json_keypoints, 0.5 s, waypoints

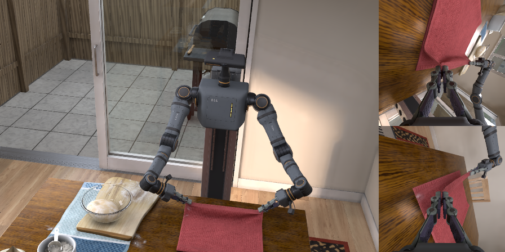R 577 -104 76, -18 85 -50, 29 53 79, 2. L 568 266 79, 12 -78 -61, 38 -53 76, 2. Camera 2259 110 1376, -88 -12 -46, -15 99 4
{"right": {"points": [599.4, -205.6, 136.2, 574.2, -110.1, 67.1, 580.7, -98.1, 84.9]}, "left": {"points": [553.7, 359.9, 152.5, 572.0, 260.1, 87.5, 563.5, 272.0, 70.6]}}

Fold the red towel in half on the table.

{"right": {"points": [593.4, -193.3, 116.8, 558.3, -110.3, 37.0, 559.5, -97.5, 52.3]}, "left": {"points": [531.2, 341.8, 138.4, 548.9, 256.6, 55.2, 543.5, 270.7, 42.0]}}
